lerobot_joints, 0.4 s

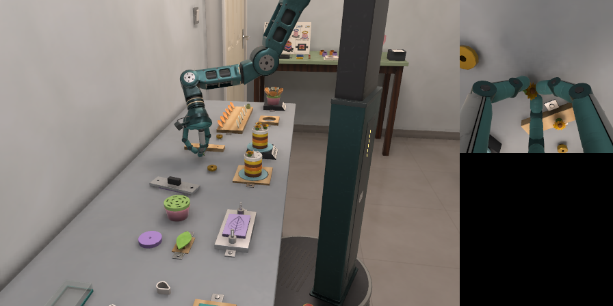R joints -39 18 66 38 -94 74, 336 289 33, 2 0 -100, 81 -59 2, 15, tips 0 -19 152, 7 4 147, -17 10 152. Torso joints 827. Base. Camera -411 1268 560, 49 -78 -40, -85 -53 -1
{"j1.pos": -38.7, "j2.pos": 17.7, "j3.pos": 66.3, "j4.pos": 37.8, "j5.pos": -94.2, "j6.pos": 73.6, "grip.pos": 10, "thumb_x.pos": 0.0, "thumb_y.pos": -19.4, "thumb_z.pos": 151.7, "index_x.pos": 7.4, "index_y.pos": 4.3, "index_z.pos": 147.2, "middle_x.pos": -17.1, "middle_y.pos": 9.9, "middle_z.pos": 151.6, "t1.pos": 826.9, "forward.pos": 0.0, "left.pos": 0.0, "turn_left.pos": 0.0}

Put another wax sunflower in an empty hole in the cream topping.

{"j1.pos": -43.2, "j2.pos": 0.9, "j3.pos": 92.1, "j4.pos": 31.6, "j5.pos": -81.3, "j6.pos": 70.4, "grip.pos": 0, "thumb_x.pos": 0.0, "thumb_y.pos": -12.6, "thumb_z.pos": 148.4, "index_x.pos": 7.2, "index_y.pos": 4.0, "index_z.pos": 147.0, "middle_x.pos": -8.5, "middle_y.pos": 4.9, "middle_z.pos": 147.4, "t1.pos": 826.9, "forward.pos": -0.1, "left.pos": 0.0, "turn_left.pos": 0.0}
